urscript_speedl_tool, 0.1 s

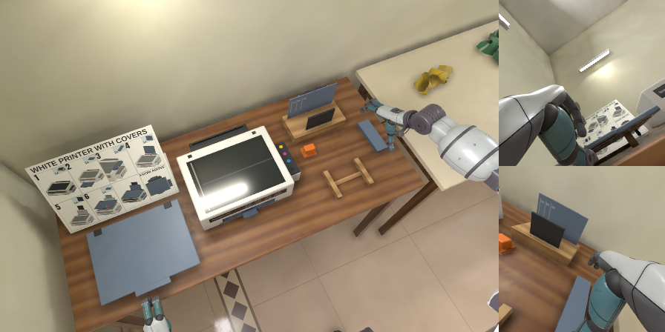R 493 1192 771, -13 99 -1, -41 -4 91, 119, tips 22 -43 132, 30 156 134, 6 157 134. L -328 1177 138, -37 27 89, 10 96 -24, 16, tips 21 -9 153, 29 -44 130, 7 -47 128. Base. Camera 1251, -1 89 46, 100 1 0

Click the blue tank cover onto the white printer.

speedl(in_tool([0.000, 0.000, 0.000, 0.00, 0.00, 0.00]), a=5) # right
rq_move(0) # right
set_thumb([0.011, 0.004, -0.002]) # right
set_index([0.000, 0.000, 0.000]) # right
set_middle([0.000, 0.000, 0.000]) # right
speedl(in_tool([0.000, 0.000, 0.000, 0.00, 0.00, 0.00]), a=5) # left
rq_move(221) # left
set_thumb([0.000, 0.000, 0.000]) # left
set_index([0.000, 0.000, 0.000]) # left
set_middle([0.000, 0.000, 0.000]) # left
set_base([0.000, 0.000, 0.00])
